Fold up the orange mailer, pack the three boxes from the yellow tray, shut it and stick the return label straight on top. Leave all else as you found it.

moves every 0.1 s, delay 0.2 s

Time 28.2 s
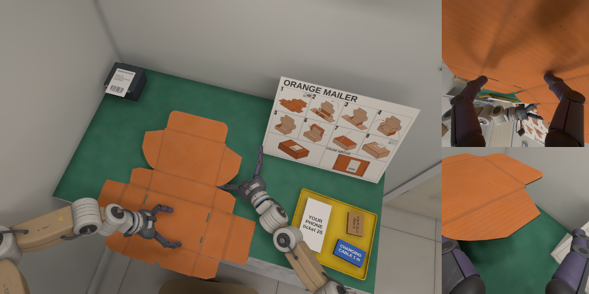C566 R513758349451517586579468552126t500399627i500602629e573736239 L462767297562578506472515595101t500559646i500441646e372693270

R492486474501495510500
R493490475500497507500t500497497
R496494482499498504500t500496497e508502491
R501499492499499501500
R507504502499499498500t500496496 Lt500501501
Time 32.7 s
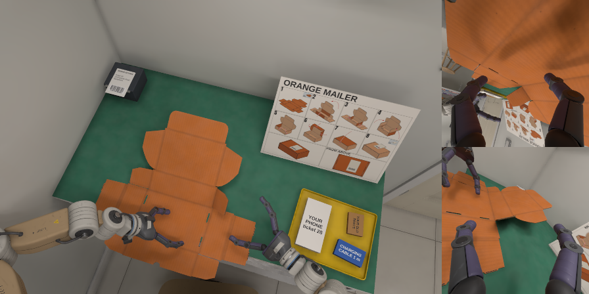C566 R520748298430514570556451566126t500425645i500573645e606728207 L462762296561578510455524586102t500560646i500441646e370691269

R490497482506488492500t500502500i500491503 L500497497496488499500
R490496482506488492500t500515504i500472507 L500497497496488499500
R490496482506488493500t500501501i500501500 L500497497496488499500
R490498482506489493500i500508498 L500498497496488499500
R491503481504491494500i500514496 L500498497496488500500
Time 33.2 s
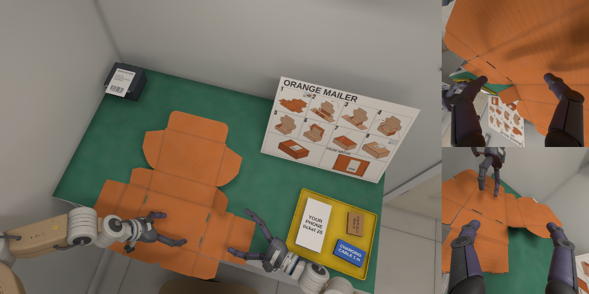C566 R515747289419518556534437570112t500431647i500561650e610723210 L462761295560578518438531572102t500560646i500441646e369692268

R491510479503494496500 L501497496496488500500
R492518477 L501497497496488499500
R492523477 L500498497497488499500
R490525481 L500500497497489499500
R487526487 L500503498497491500500
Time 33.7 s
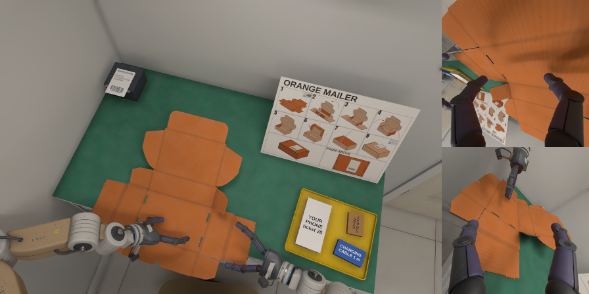C566 R510752279414521547521431569126t500425646i500574647e610723209 L462761294556579525425536555102t500560646i500441646e370692269

R482524496 L500509499498494500500
R477519503 L500513499
R475508506 L500510499
R478496506 L500508498
R485481505
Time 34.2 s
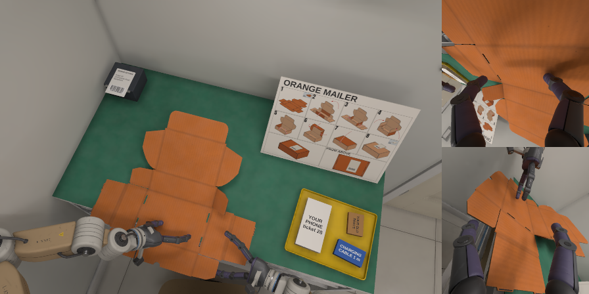C566 R501764276414520547522431569126t500425646i500574647e603732207 L462763294553580529419538544100t500558646i500441646e371694269

R491469503 Lt500504500
R488466502e502495515
R481469505t500501500e494500519 Lt500505500e498502498
R472475507 Lt500505500
R467484508 Lt500506500
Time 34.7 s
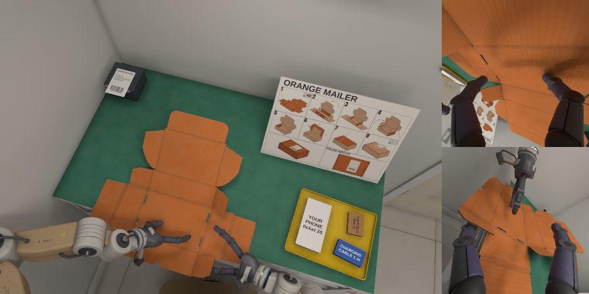C566 R493753278414521547521430569126t500425646i500574647e600733212 L462764294551580530418536544099t500557646i500441646e372695270

R466498509
R467509509 Lt500507500
R473518507t500502501
R480521505500500500500 Lt500508500
R493511501t500501500
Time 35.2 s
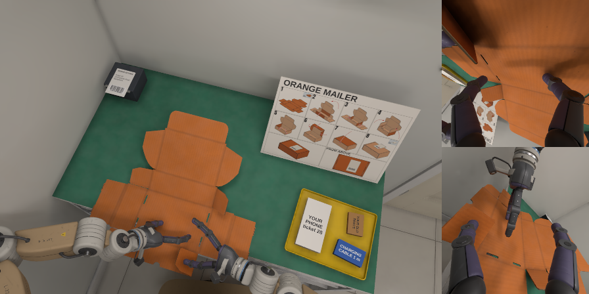C566 R477751283414520547521431569126t500425646i500574647e587739221 L462764294551580530418536545099t500557646i500441646e372694270

R506496498 Lt500509500
R519483494
R528478491 Lt500510499
R534486487t500499500
R533500485t500499500
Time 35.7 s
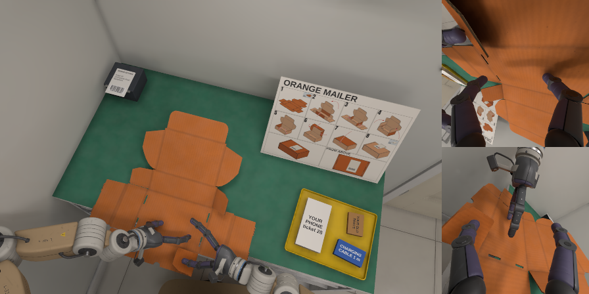C566 R481750282414521547521431569126t500427646i500574647e589739220 L462764294551580530418536545100t500558647i500441646e373694270

R524516484t500499500 Lt500510498
R511528485 Lt500510498
R493531489 Lt500510498
R479526494
R471515499e476514506 L498507499497501496500t500510498
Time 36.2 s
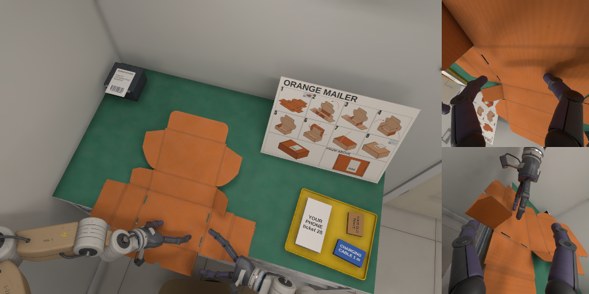C566 R490759275414520547521431569126t500425646i500574647e596737210 L463764294551580530418536545101t500559646i500441646e373694270

R470502502 L497506499496502494500
R479486504 L496505499495503492500t500511499
R490474504 L495504499493505489500
R498468507 L494503499493506488500
R500467511 L493504499493506487500
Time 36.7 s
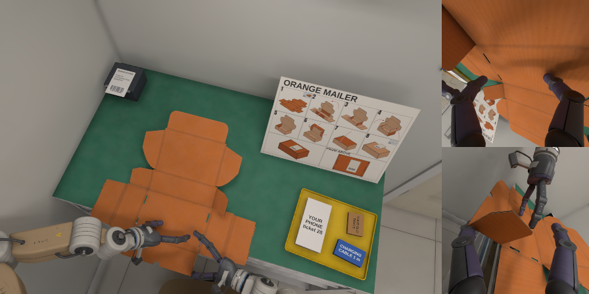C566 R479760276414521547521430569126t500423645i500574647e587742213 L462763294556578527421541545101t500558646i500441646e370694268

R503469517t500505502 L493504500493506487500t500512498
R504472521t500506503 L494504499493506487500
R506478524t500507503 L494504499493506487500
R506483524t500509504 L494504498493508488500t500514497
R505488519 L494505497495512490500
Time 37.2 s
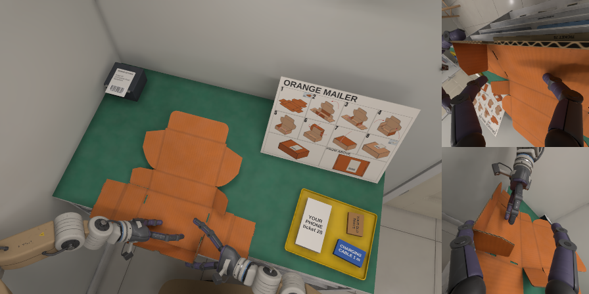C566 R480747283414521547520430569126t500421644i500574647e589738221 L459761294571569515434558548100t500558647i500441646e362694261

R503493511t500509504 L494506495497516492500t500515497
Rt500508503 L494507493499518494500
L495507492501519497500t500516497
L497509491504517501500
L499510491507514505500t500517497
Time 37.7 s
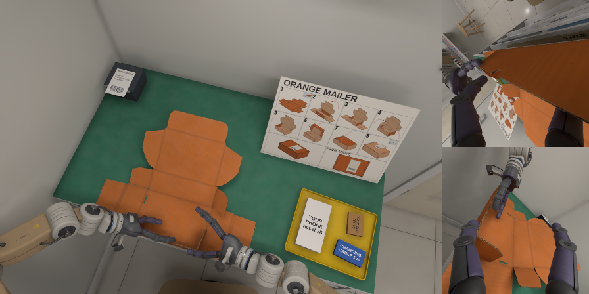C566 R482743289414521547521431569126t500426647i500574647e589735227 L456760293579561495454565560099t500557646i500441646e362694261

L503512491508508508500
L506513492508501511500t500518496
Rt500504501 L508513492508496512500
R504499499t500503501 L509513494506493512500t500518496e509499509
R511501491 L507512496504492509500
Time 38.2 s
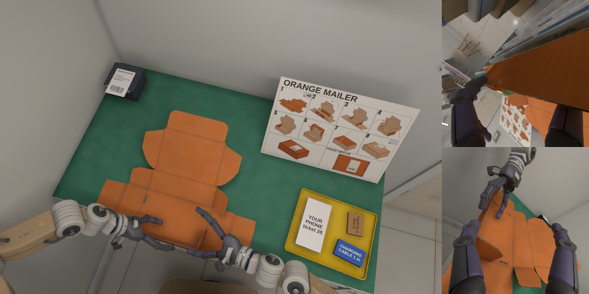C566 R482743289414521547521431569126t500427647i500574647e589735227 L457762291569572497455547576100t500558646i500441646e364692264

R520504482 L504510498501494506500
R531507477500503500500t500501500
R539509478499506500500t500498499 L499508499
R544510482498509500500t500496499e532484461 Lt500514497
R548511487497511501500e530480462
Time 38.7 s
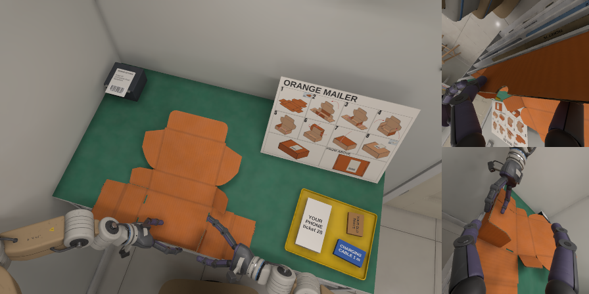C566 R492746282415521549523431569126t500430647i500574647e596734219 L459764290559580510443533575104t500562646i500440646e368690267

R548511490497512501500t500498499e526479463 Lt500513497
R549511490497513501500e523477465 Li500501501
R549510491498514501500e521475468 Lt500512497
R547510491498513501500 Li500502501
R538508493498510501500 Lt500501500i500506501
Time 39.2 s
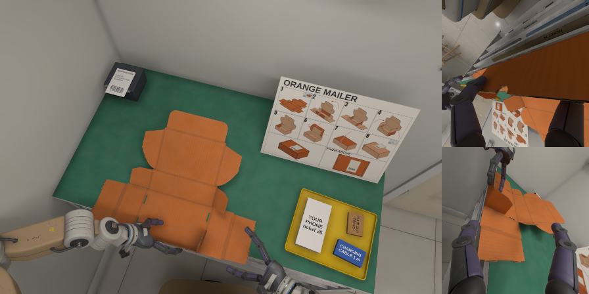C566 R520752275428523566539435566126t500426646i500574647e613721197 L459764290559580510443533575105t500562646i500440646e368690267

R528506495498508501500 Lt500493501i500513501
R514503498 Lt500488502i500520501
R504501499500502500500 Lt500488502i500521501
Lt500491502i500516501
Lt500494501i500509501
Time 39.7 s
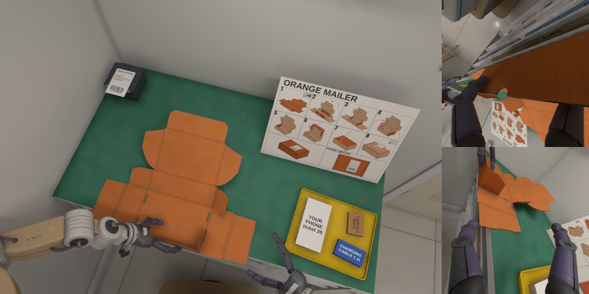C566 R532755273435524572547438563126t500425646i500574647e617714191 L459764290559580510443533575096t500558646i500445647e368690267

R500500499 Lt500497500i500504500
R501505501 Lt500499500i500503500
R503511503 Li500501500
R504519505 Lt500500501i500501500
R503523507
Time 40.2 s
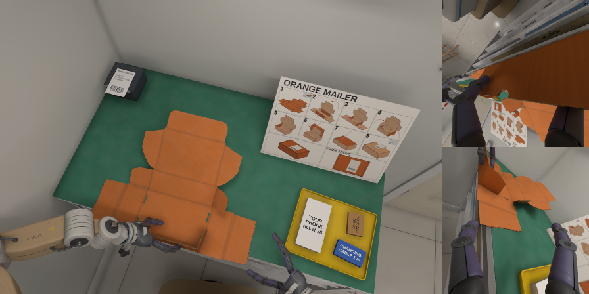C566 R532757274436524573547437562126t500425646i500574647e617715191 L459764291559580510443533575094t500557646i500446647e368690267

R497519511 Lt500501500i500500501
R489511515
R483502516
R481494515 Lt500501501
R484484510
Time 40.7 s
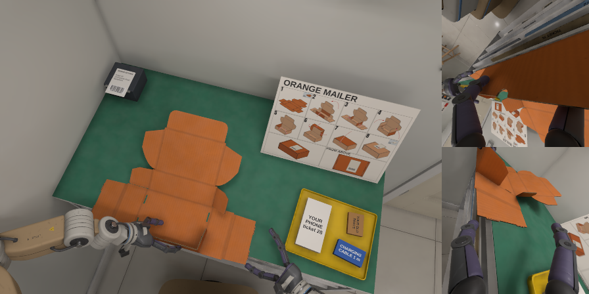C566 R531766280436524573547437562126t500425646i500574647e612722193 L459764290559580510443533575096t500557645i500445647e368690267

R489475506
R493471505499499500500
R494473506498499502500 Li500500499
R495481508494499505500
R495490509490498509500
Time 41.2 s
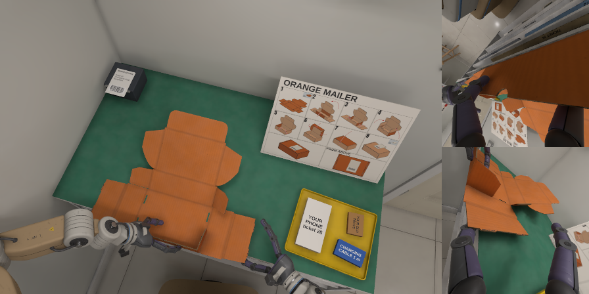C566 R524756284435525572547438563126t500425646i500574647e610725197 L459764290559580510443533575096t500557646i500445647e368690267

R495497509487498512500t500501501
R495501509486498513500
R495502510484498514500t500502501
R495502510484497514500t500502501
R495502510484497513500
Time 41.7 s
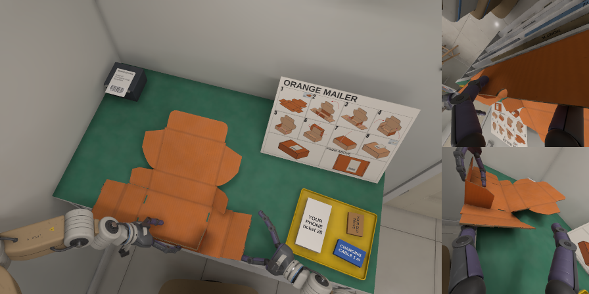C566 R522753290428526564554465576126t500424646i500574647e611723205 L459764290559580510443532575096t500557646i500444646e368690267

R495503509485498513500
R495503509485498513500t500502501
R495503509485498513500
R494503511485496512500
R491504514485495512500t500501500
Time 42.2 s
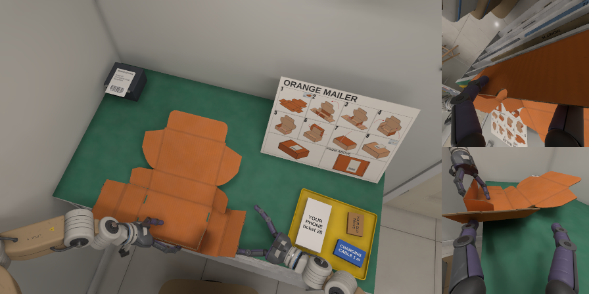C566 R519755294419523553555500584126t500426647i500574647e608725212 L459764290559580510443532575096t500557646i500444646e368690267

R485506520486492510500
R479509524487488508500
R475510527488485506500
R473510526490485505500
R471508522494483504500
